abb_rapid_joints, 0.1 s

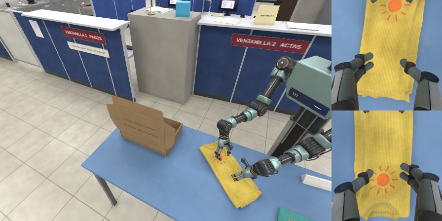R joints 29 -10 65 12 -88 4, 583 -72 88, 7 36 -93, 100 -1 7, 60, tips 0 -39 145, 12 38 147, -12 37 147. L joints 29 -9 65 13 -88 4, 584 79 88, 7 -36 -93, -100 -2 -7, 59, tips 0 39 145, 12 -38 147, -12 -38 147. Torso joints 829. Base. Camera 1208 374 1122, -30 -68 -67, -91 42 -2
T_ROB_R: MoveAbsJ [29.0,-9.6,64.6,12.4,-88.2,4.0], vmax, fine, tool0;
T_ROB_R: g_MoveTo 59.7;
T_ROB_R: Set_thumb [0.0,-39.1,145.4];
T_ROB_R: Set_index [11.5,38.0,146.7];
T_ROB_R: Set_middle [-11.5,37.4,146.7];
T_ROB_L: MoveAbsJ [28.8,-8.8,65.0,13.3,-88.2,4.4], vmax, fine, tool0;
T_ROB_L: g_MoveTo 59.4;
T_ROB_L: Set_thumb [0.0,38.7,145.5];
T_ROB_L: Set_index [11.5,-37.7,146.5];
T_ROB_L: Set_middle [-11.5,-37.7,146.6];
Set_torso [829.2];
Set_base [0.0,0.0,0.0];

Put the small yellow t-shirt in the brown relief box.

T_ROB_R: MoveAbsJ [29.4,-9.8,63.4,12.9,-87.1,4.0], vmax, fine, tool0;
T_ROB_R: g_MoveTo 60.1;
T_ROB_R: Set_thumb [0.0,-39.3,145.4];
T_ROB_R: Set_middle [-11.5,37.8,146.7];
T_ROB_L: MoveAbsJ [29.5,-9.0,63.5,13.7,-87.5,4.5], vmax, fine, tool0;
T_ROB_L: g_MoveTo 59.8;
T_ROB_L: Set_thumb [0.0,38.9,145.5];
T_ROB_L: Set_index [11.5,-37.9,146.5];
T_ROB_L: Set_middle [-11.5,-37.9,146.6];
